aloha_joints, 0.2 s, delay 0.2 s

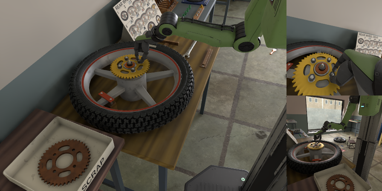R joints 1 18 105 -68 55, 511 -282 178, 21 21 -95, 72 -69 0, 7, tips 14 31 124, 16 62 125, 7 45 62, -10 43 56. Torso joints 896. Base. Camera 287 535 777, 19 -69 -70, -98 -21 -6
[0.011, 0.313, 1.825, -1.190, 0.967, 0.07, 0.014, 0.031, 0.124, 0.016, 0.062, 0.125, 0.007, 0.045, 0.062, -0.010, 0.043, 0.056, 0.896, 0.000, 0.000, 0.000]

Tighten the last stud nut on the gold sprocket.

[0.058, 0.323, 1.884, -1.331, 0.761, 0.13, 0.015, 0.027, 0.124, 0.015, 0.065, 0.125, 0.007, 0.044, 0.067, -0.010, 0.042, 0.061, 0.896, 0.000, 0.000, 0.000]
